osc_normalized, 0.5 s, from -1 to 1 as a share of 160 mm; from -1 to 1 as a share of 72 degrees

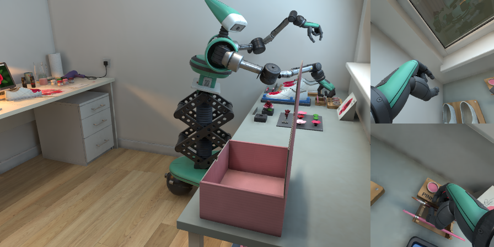R 731 -71 23, -4 23 -97, 96 -25 -10, 7, tips 17 31 106, 18 63 108, 6 43 74, -10 40 66, -21 39 59. L 699 126 365, 35 0 -94, -94 1 -35, 13, tips 15 -27 124, 15 -67 125, 6 -43 74, -10 -40 66, -21 -39 60. Base. Camera 51 -1978 519, -10 94 -34, 99 10 -2

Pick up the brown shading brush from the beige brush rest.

[0.003, 0.002, -0.045, 0.000, 0.000, 0.000, 0.90, 0.000, 0.019, 0.000, 0.001, -0.012, 0.001, 0.000, 0.000, 0.000, 0.000, 0.000, 0.000, 0.000, 0.000, 0.000, 0.000, 0.000, 0.000, 0.000, 0.000, 0.000, 0.71, 0.000, 0.000, 0.000, 0.000, 0.000, 0.000, 0.000, 0.000, 0.000, 0.000, 0.000, 0.000, 0.000, 0.000, 0.000, 0.000, 0.000, 0.000]
